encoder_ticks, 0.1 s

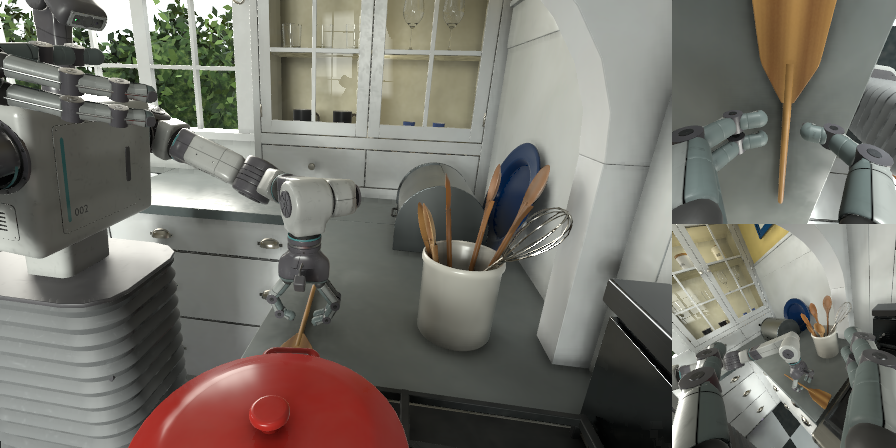R joints 26 47 37 113 -68 82 -99, 430 -359 445, 59 80 -7, 75 -58 -30, 126, tips 0 -75 146, 12 74 147, -12 74 147. L joints 75 -3 -62 57 -124 100 -124, 567 -107 23, 0 0 -100, -100 -8 0, 32, tips 0 25 130, 12 -24 131, -12 -24 131. Torso joints 264. Camera 720 -734 447, -14 93 -34, 99 16 3
2339,2580,2466,3333,1279,2978,924,126,0,-75,146,12,74,147,-12,74,147,2900,2009,1339,2693,639,3188,642,32,0,25,130,12,-24,131,-12,-24,131,264

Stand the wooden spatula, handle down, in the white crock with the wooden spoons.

2339,2580,2466,3333,1279,2978,924,126,0,-75,146,12,74,147,-12,74,147,2898,2009,1337,2690,638,3184,641,30,0,24,130,12,-23,131,-12,-23,131,264
